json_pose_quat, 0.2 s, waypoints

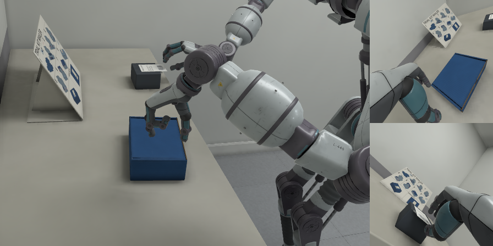R 597 -451 99, 75 -15 -64, 66 10 75, 32, tips 21 32 153, 30 84 155, 6 85 154. L 684 272 186, -13 2 -99, -90 42 13, 48, tips 21 -11 153, 21 -105 155, 9 -54 93. Base. Camera 819 1204 772, -16 -85 -50, -99 13 10
{"right": {"position": [0.597, -0.451, 0.099], "rotation": [0.354, 0.631, 0.651, 0.230], "gripper": 0.032, "thumb": [0.021, 0.032, 0.153], "index": [0.030, 0.084, 0.155], "middle": [0.006, 0.085, 0.154]}, "left": {"position": [0.684, 0.272, 0.186], "rotation": [0.051, 0.535, -0.842, -0.046], "gripper": 0.048, "thumb": [0.021, -0.011, 0.153], "index": [0.021, -0.105, 0.155], "middle": [0.009, -0.054, 0.093]}, "base": [0.000, 0.000, 0.000]}

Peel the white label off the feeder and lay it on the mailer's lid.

{"right": {"position": [0.615, -0.449, 0.087], "rotation": [0.373, 0.624, 0.640, 0.250], "gripper": 0.033, "thumb": [0.021, 0.031, 0.153]}, "left": {"position": [0.684, 0.272, 0.187], "thumb": [0.021, -0.012, 0.153], "middle": [0.009, -0.054, 0.094]}}
